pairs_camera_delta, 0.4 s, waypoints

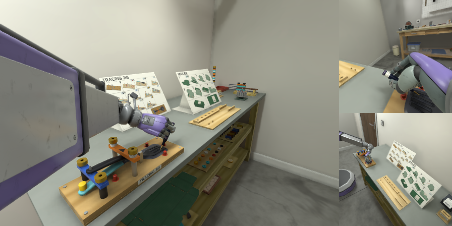R 0 64 651, 49 42 76, 83 3 -55, 11, tips 14 32 122, 23 59 122, 6 57 123, -8 28 64, -17 31 56. Base. Camera 358, -1 -95 -32

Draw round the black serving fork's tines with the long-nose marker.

position x=-12 y=+12 z=-9 rotation rx=-4.3 ry=-1.3 rz=+3.6 grip=-10 thumb thumb_x=+2 thumb_y=+16 thumb_z=-6 index index_x=+0 index_y=-2 index_z=+0 middle middle_x=-1 middle_y=-12 middle_z=-6 ring ring_x=+0 ring_y=+0 ring_z=-1 little little_x=+0 little_y=+0 little_z=+2 | base forward=+0 left=+0 turn_left=+0.0
